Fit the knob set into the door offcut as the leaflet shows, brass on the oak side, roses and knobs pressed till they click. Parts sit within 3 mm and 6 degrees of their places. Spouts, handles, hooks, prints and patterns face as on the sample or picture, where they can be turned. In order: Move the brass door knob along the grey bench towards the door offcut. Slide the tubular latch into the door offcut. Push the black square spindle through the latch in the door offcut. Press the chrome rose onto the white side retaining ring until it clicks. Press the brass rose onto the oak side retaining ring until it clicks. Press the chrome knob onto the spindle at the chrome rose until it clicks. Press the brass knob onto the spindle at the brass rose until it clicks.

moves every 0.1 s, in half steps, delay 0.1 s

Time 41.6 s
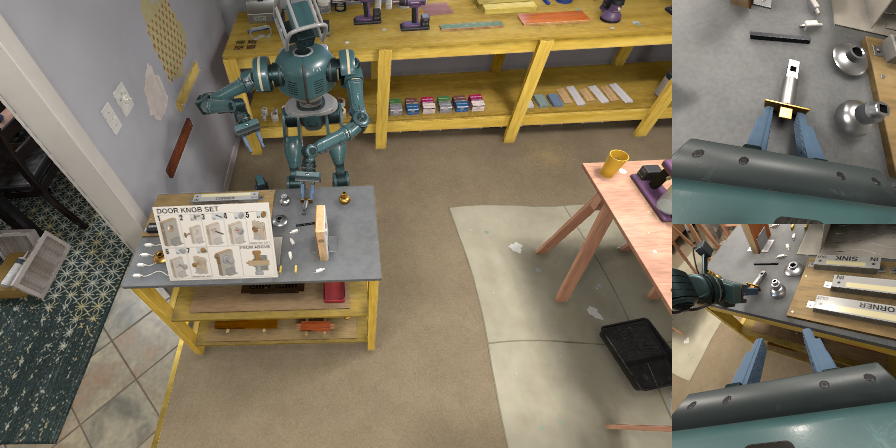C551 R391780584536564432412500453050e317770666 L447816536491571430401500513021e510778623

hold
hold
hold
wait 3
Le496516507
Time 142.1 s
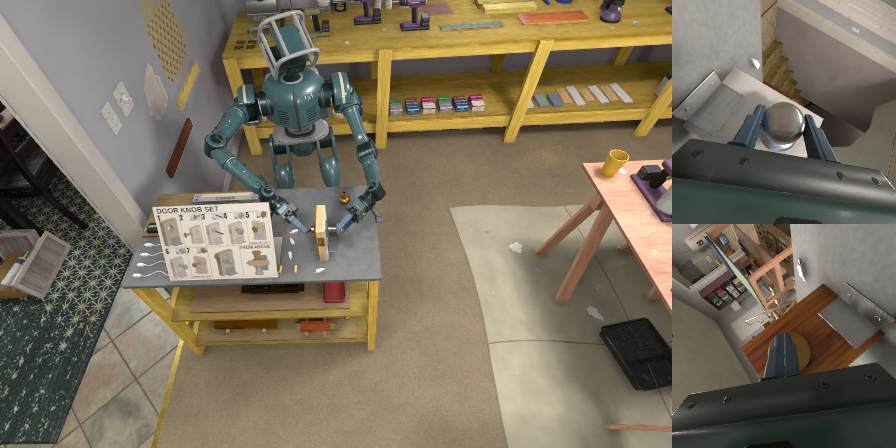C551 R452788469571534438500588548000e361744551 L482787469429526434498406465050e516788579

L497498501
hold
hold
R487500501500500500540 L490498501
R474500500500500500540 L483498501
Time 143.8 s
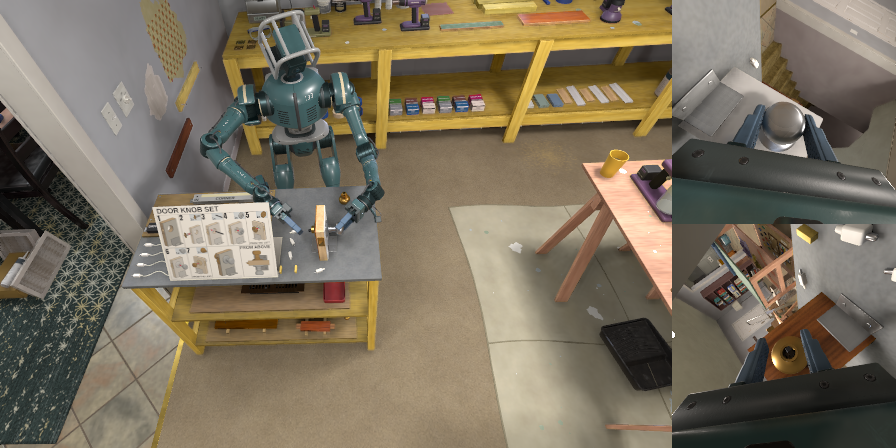C551 R446788469571533438500588547044e355745552 L482787468431526433498406466050e516788579

hold
hold
L487498501
L502498501
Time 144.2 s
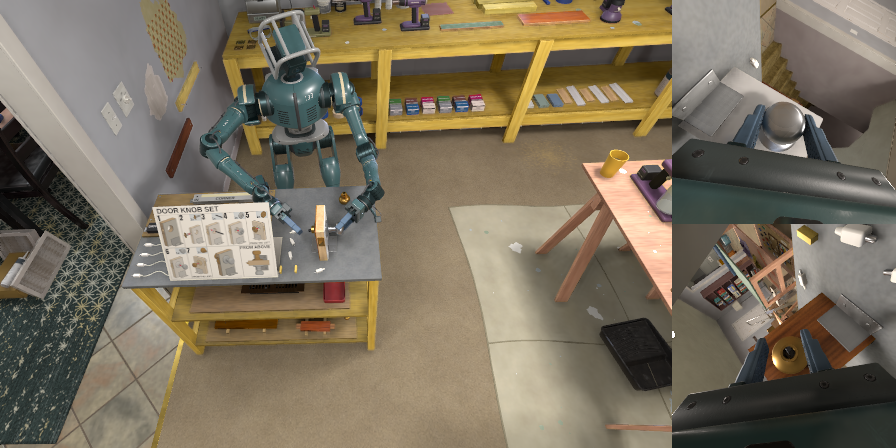C551 R446788469571533438500588547044e355745552 L482787468430526433498406466050e516788579

L503498502
hold
L502498501
hold
L503498502500500500522
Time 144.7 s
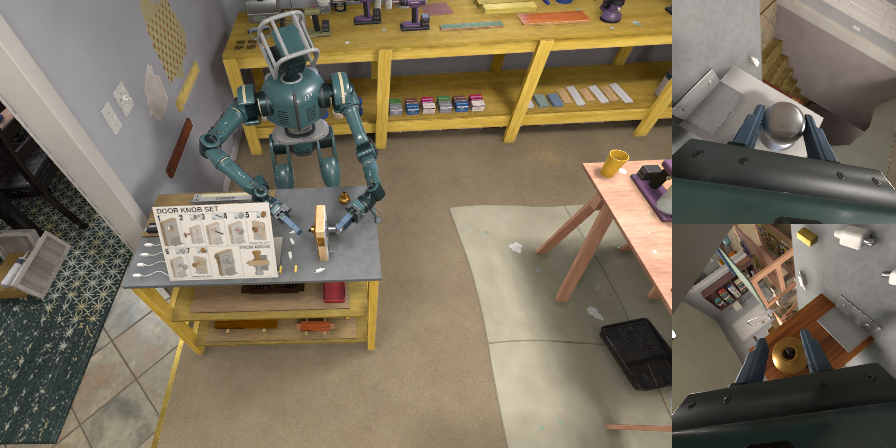C551 R445788469571533438501588547044e355745552 L481787468429526434498406466050e516787579

hold
hold
hold
L504502500
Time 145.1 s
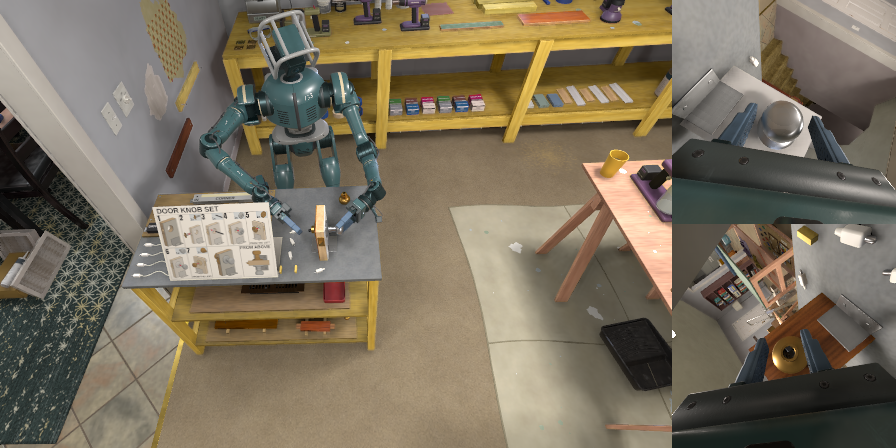C551 R446788469571533438501588547044e355745552 L482787469429525434498406466072e516787579

L520496513
L540490527500500500492
L548488540499502494500
L542488545495506490500
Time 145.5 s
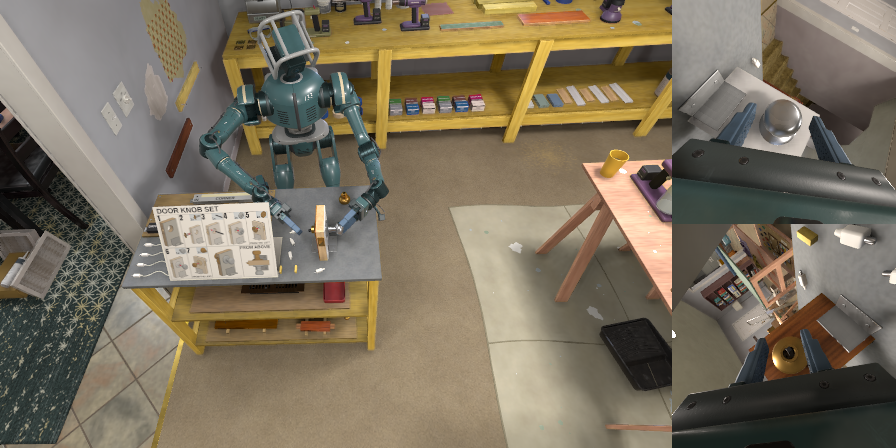C551 R446788469571533438501588547044e355745552 L488785473429526434498406466066e522790583

L522494547491510480500
L505502548488514474500
L497504550488516471500e520514524
L497504550488516471500
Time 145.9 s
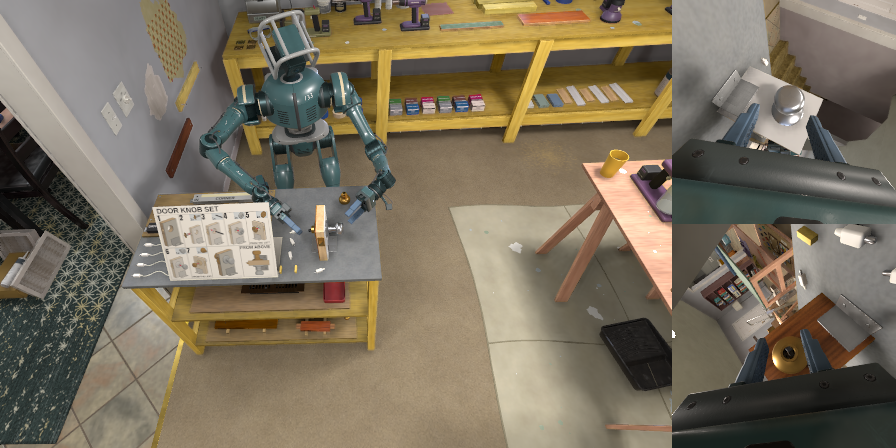C551 R446788469571533438501588547044e355745552 L492784482429532437483406472064e528792588

L498504548488516471500
L496504547486516470500
L496504547486516470500
L498504548488516471500
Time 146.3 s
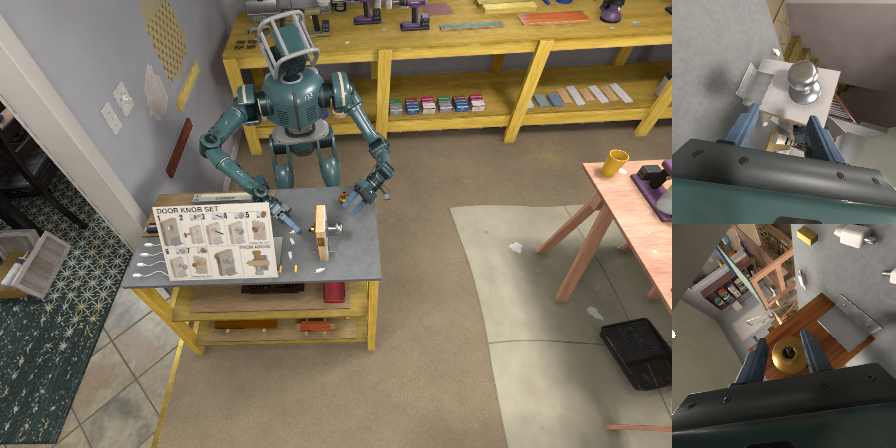C551 R446788469571533438501588547044e355745552 L492785492430542442459410485064e533794593

L500504549488516471500
L498502548488514471500
L498504548488514471500
L499504547488516471500
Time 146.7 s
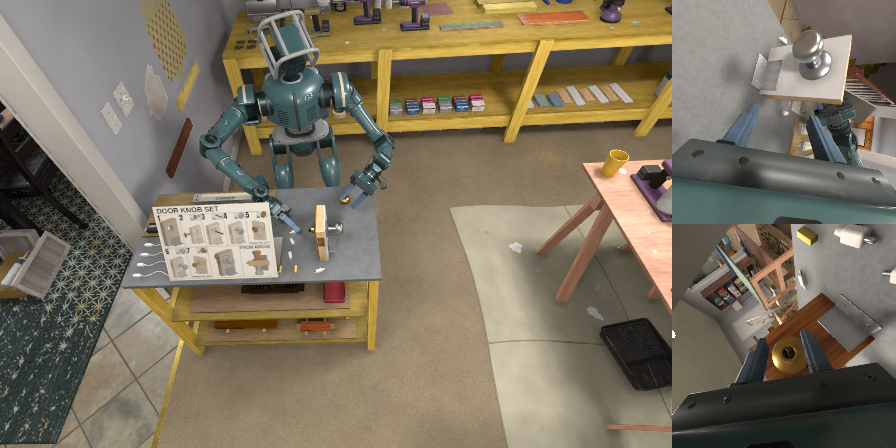C551 R446788469571533438501588547044e355745552 L491786504435553445437422500064e540794601

L499502547488516471500
L499502547486516470500
L501504548486516470500
L501504548488516471500
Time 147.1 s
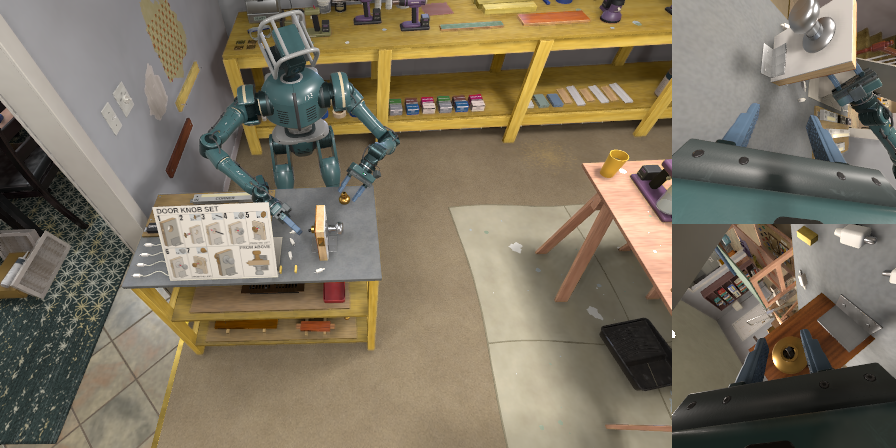C551 R446788469571533438501588547044e355745552 L492787513441560446424437514064e545793604

L499502547488516471500
L499502547488516471500
L501504548488514471500
L501504548488514471500e518494523
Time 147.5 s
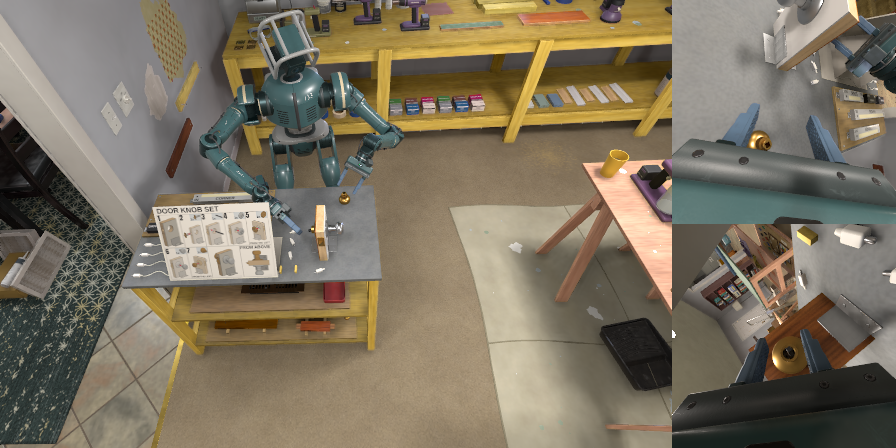C551 R446788469571533438501588547044e355745552 L492787525450568446413461530064e551790611

L500502545488516471500
L500502545488516471500
L501502543486514473500
L501502540488514474500
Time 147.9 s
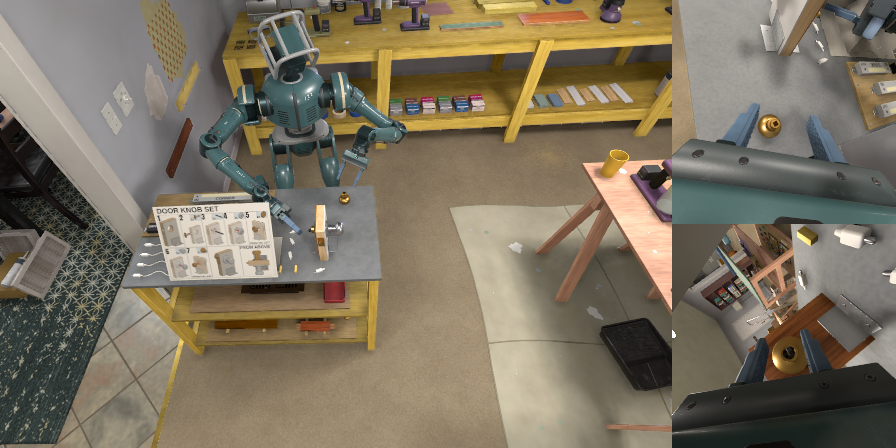C551 R445788469571533438501588547044e355745552 L492788535460573444411484543064e555787616

L500500533492512479500
L500500523492508486500
L500500512495504492500
hold
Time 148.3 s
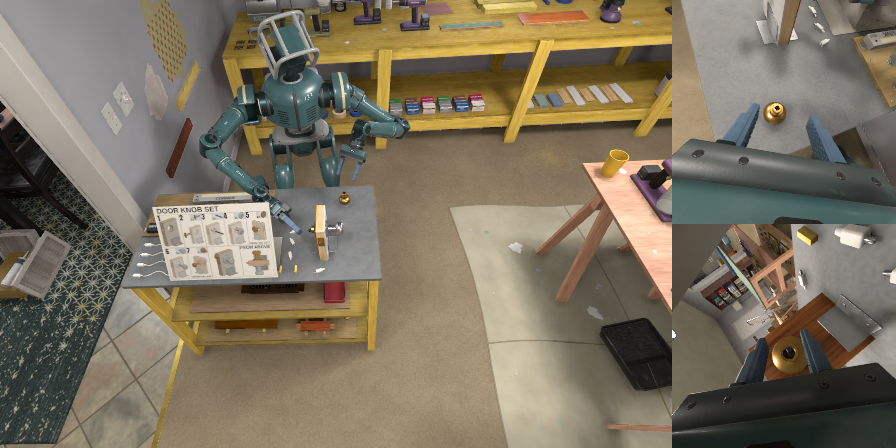C551 R446788469571533438501588547044e355745552 L492788541466574442413499550064e558785619

hold
hold
L497520489502500501480
L496542476
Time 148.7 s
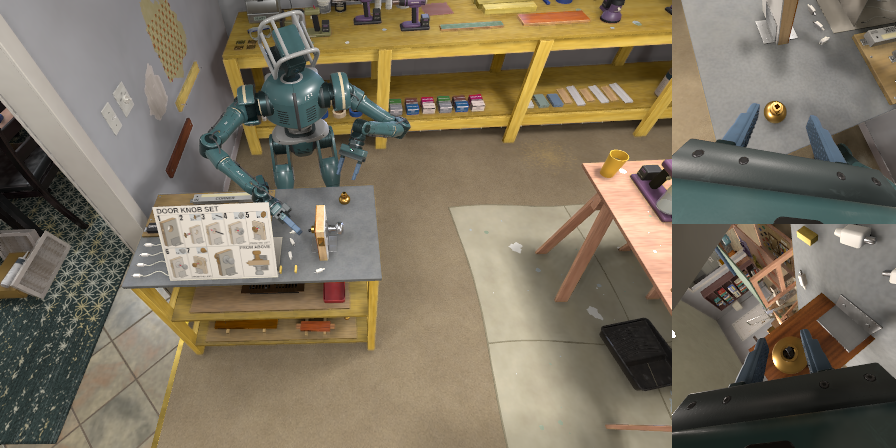C551 R446788469571533438501588547044e355745552 L492788541466574442414500550063e557786619

L491556469
L491558469
L493552474
L494544480
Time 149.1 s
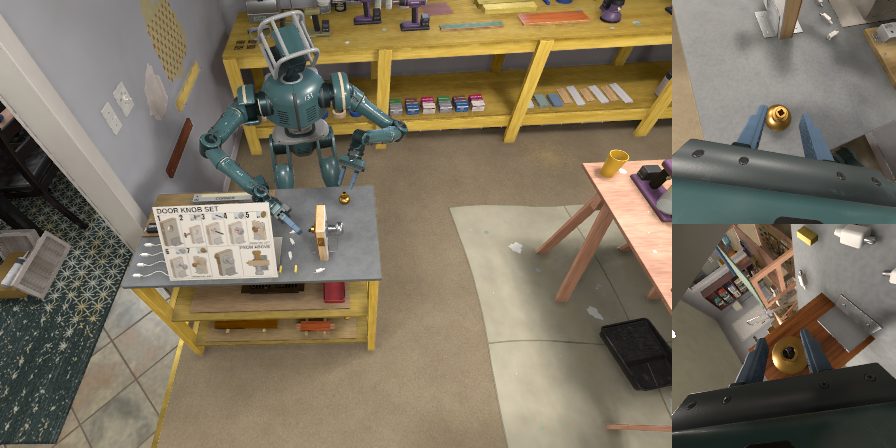C551 R446788469571533438501588547044e355745552 L490799536466575443414499550044e554790618

L494540487
L495534490
L496520495
hold
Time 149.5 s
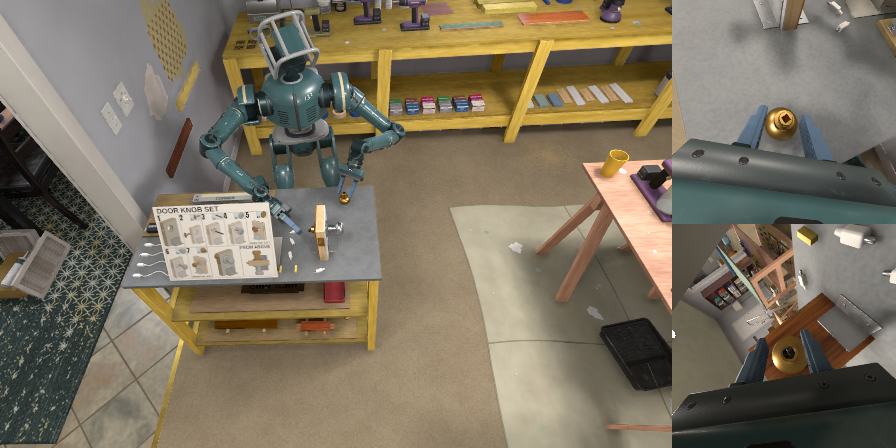C551 R446788469571533438501588547044e355745552 L489808532466575443414500551044e552794619

hold
hold
L500498500
L498496499500500500460
L498496499500500500460
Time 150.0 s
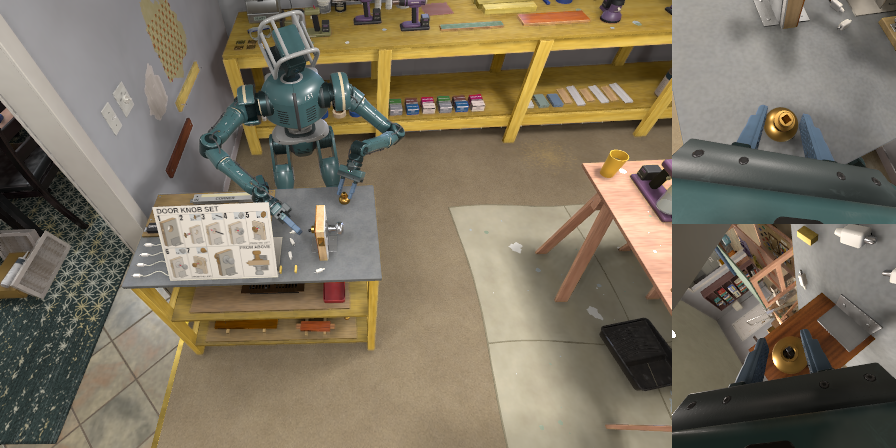C551 R446788469571533438501588547044e355745552 L489808532466574443414500550044e552794619

L499500502500500500460
hold
hold
hold
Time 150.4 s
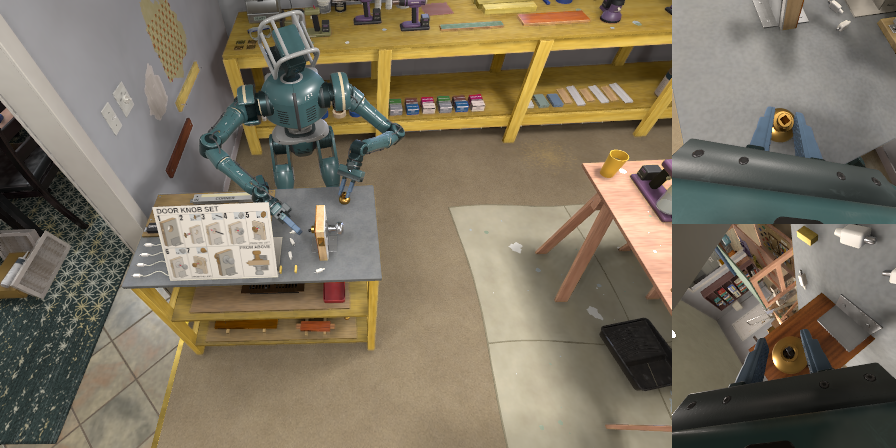C551 R445788469571533438501588547044e355745552 L489808532466574442414500550025e552794619

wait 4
R500500500502500501500
R500502500
Re497506501
hold
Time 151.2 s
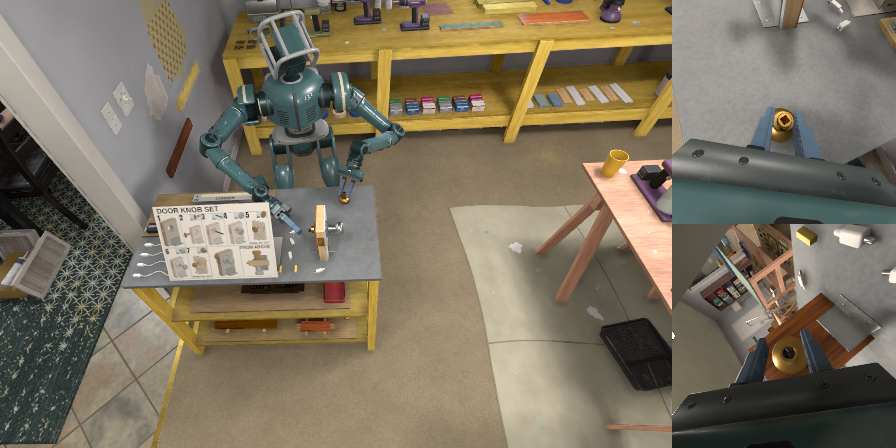C551 R446788469571534438500588548044e356744552 L489808532466574442414500550025e552794619

Re498510499
hold
Re497506501
R502500501500498500500e497508501
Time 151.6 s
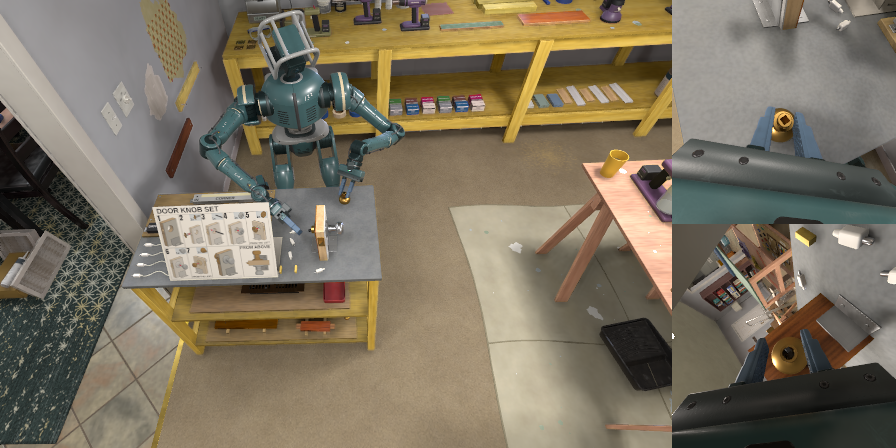C551 R445788469571533438501588548044e355746552 L489808532466574442414500550025e552794619

Re497510501
R500502500e493514503
Re494518501
R502502501e492526505
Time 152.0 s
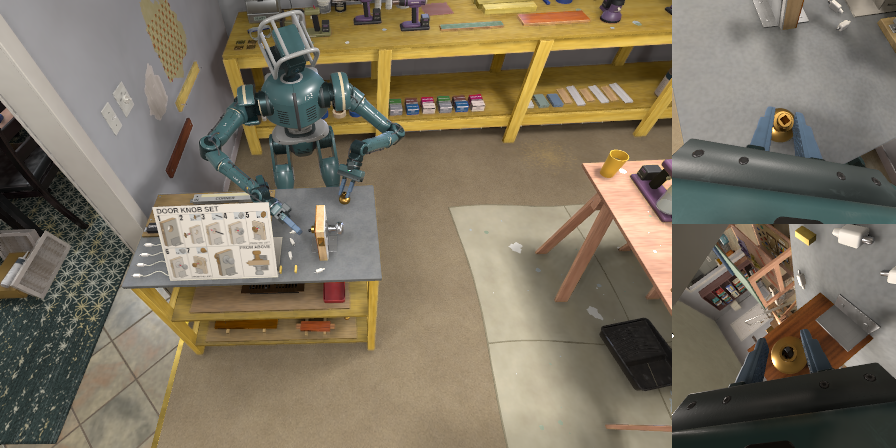C551 R445788469571533438501588548044e354748552 L489808532466574442414500550025e552794619

R502500501e493538503
R502500501e490550508
R502502501e495558508
R502500501500498500500e499560509
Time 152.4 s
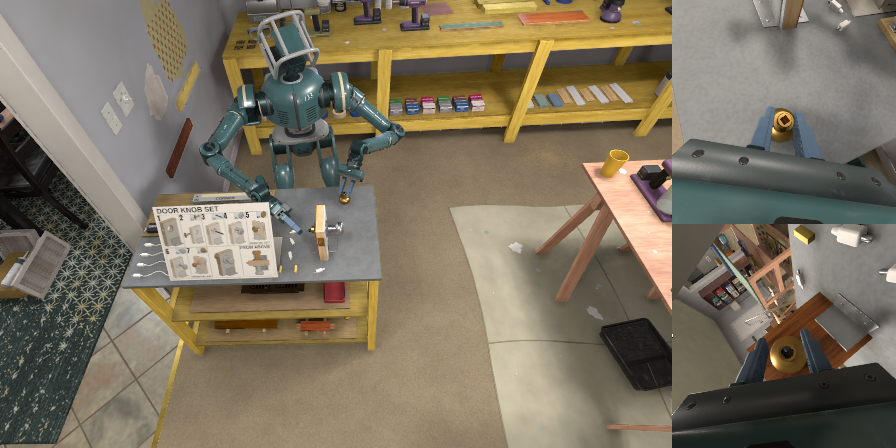C551 R446788469571533438501588548044e352759554 L489808532466574442414500550025e552794619

R502498501e501562513
Re510562511
Re516562512
Re513546510
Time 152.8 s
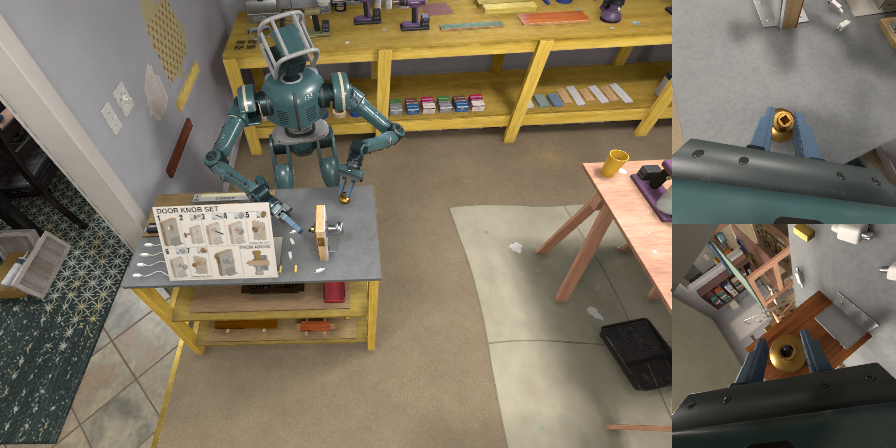C551 R446788469571534438500588548044e354772556 L489808532466574442414500550025e552794619

hold
hold
hold
R500488526506500501532 L502474501
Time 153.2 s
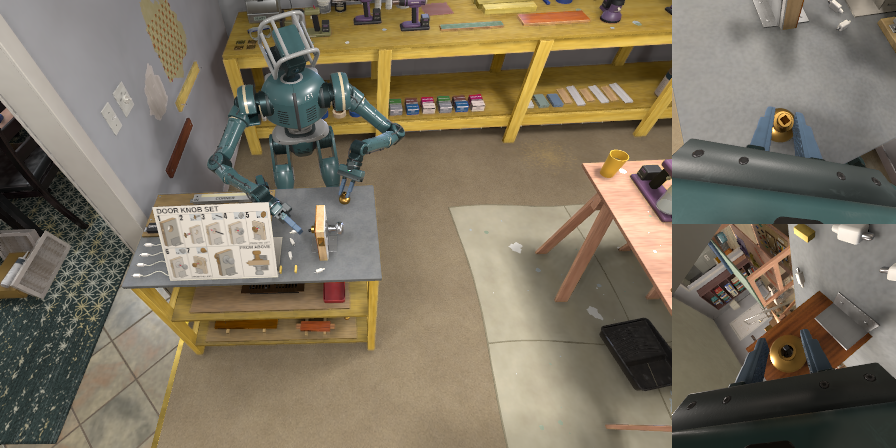C551 R446788469571533438500588547044e355775557 L489808532466574442414500550025e552794619

R502476553511502505500 L502450504501500503500
R502464577515502507500 L496440502498498511500
R502460591516502508500 L488448497499498521500
R503456601518500509500 L480460490499496528500
